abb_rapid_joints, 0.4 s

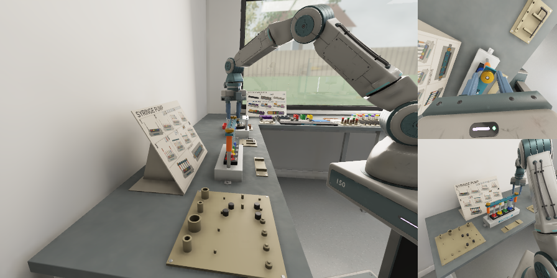R joints 40 39 -25 76 17 69 10, 399 -490 193, -1 1 -100, -97 -23 0, 42. Torso joints 491. Camera 679 421 338, -17 -95 -26, -98 18 -1
MoveAbsJ [40.2,39.5,-25.0,75.9,16.6,68.6,10.2], vmax, fine, tool0;
g_MoveTo 41.5;
Set_torso [491.2];

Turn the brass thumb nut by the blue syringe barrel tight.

MoveAbsJ [47.2,38.1,-13.4,75.7,9.1,67.8,-35.2], vmax, fine, tool0;
